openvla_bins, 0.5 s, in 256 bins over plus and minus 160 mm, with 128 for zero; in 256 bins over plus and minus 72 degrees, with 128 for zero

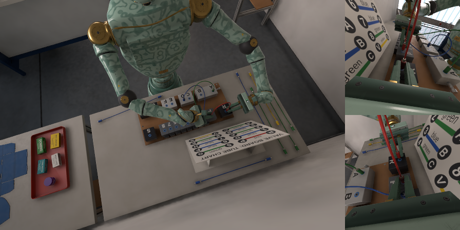R 219 0 942, 82 -5 57, 29 90 -33, 12. L 331 -33 953, -91 37 21, -29 -90 33, 12. Base. Camera 1801, -7 -33 -94

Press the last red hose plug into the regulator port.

128 125 118 128 127 128 0 128 128 128 128 128 128 0 128 128 128
